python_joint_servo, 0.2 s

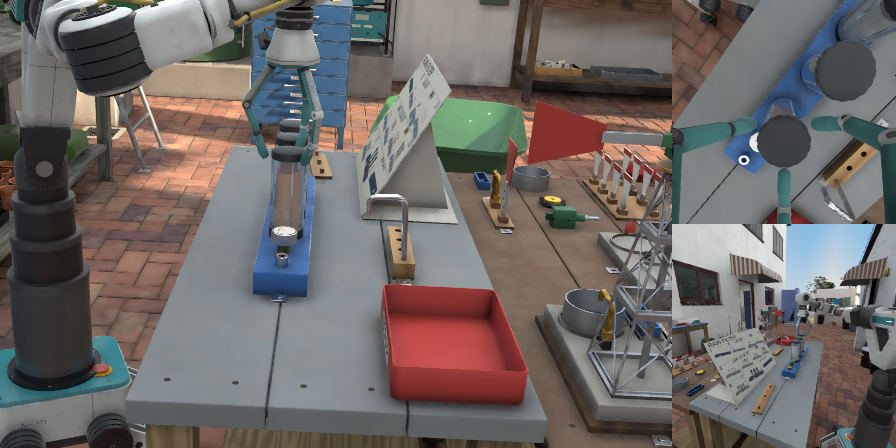R joints 80 95 -58 114 -82 105 -146, 356 -445 190, 0 0 -100, 97 -25 0, 67, tips 0 -40 199, 35 20 199, -34 20 199. Torso joints 283. Base. Camera -129 -1680 574, 40 85 -36, 91 -40 6
arm.servo_j([1.403, 1.666, -1.018, 1.989, -1.431, 1.826, -2.546])
arm.gripper.move(0.067)
arm.move_thumb(0.000, -0.040, 0.199)
arm.move_index(0.035, 0.020, 0.199)
arm.move_middle(-0.034, 0.020, 0.199)
torso.move(0.283)
base.move(0.000, 0.000, 0.000)

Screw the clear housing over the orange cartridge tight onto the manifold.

arm.servo_j([1.404, 1.664, -1.018, 1.987, -1.432, 1.828, -2.578])
arm.gripper.move(0.068)
